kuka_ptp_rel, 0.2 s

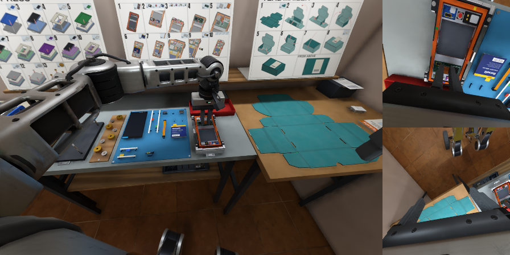R joints 121 69 -86 126 -60 109 -117, 295 -260 246, 0 0 -100, 0 100 0, 110. L joints 87 17 -92 71 -92 86 -106, 526 70 41, 0 0 -100, -34 94 0, 13. Torso joints 356. Base. Head 15 45. Camera 118 21 408, 68 18 -71, 26 -97 0

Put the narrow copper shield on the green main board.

L: PTP_REL {A1 0.01, A2 0.02, A3 0.01, A4 0.05, A5 0.01, A6 0.01, A7 0.04}
L: GRIP(15.5)
